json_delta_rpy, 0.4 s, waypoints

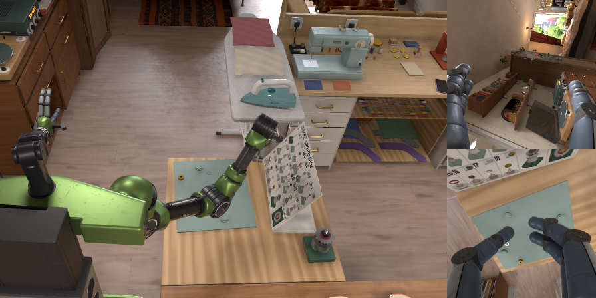R 522 -634 1012, -2 1 -100, -99 12 2, 20, tips 0 -19 145, 12 18 147, -12 18 147. L 642 220 1121, 95 0 32, 32 0 -95, 126, tips 0 75 145, 12 -74 147, -12 -74 147. Base. Camera -622 -440 2203, 70 -3 -71, 3 -100 7

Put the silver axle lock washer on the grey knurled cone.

{"right": {"position": {"x": 78.2, "y": 126.5, "z": -77.8}, "rotation": {"roll": -0.1, "pitch": -0.7, "yaw": 17.4}, "thumb": {"thumb_x": 0.0, "thumb_y": -0.3, "thumb_z": 0.1}, "index": {"index_x": 0.0, "index_y": 0.1, "index_z": -0.4}, "middle": {"middle_x": 0.0, "middle_y": 0.2, "middle_z": -0.4}}, "left": {"position": {"x": -0.2, "y": -0.2, "z": 0.1}, "rotation": {"roll": -0.1, "pitch": 0.0, "yaw": 0.0}}, "base": {"forward": 0.0, "left": 0.1, "turn_left": 0.0}}
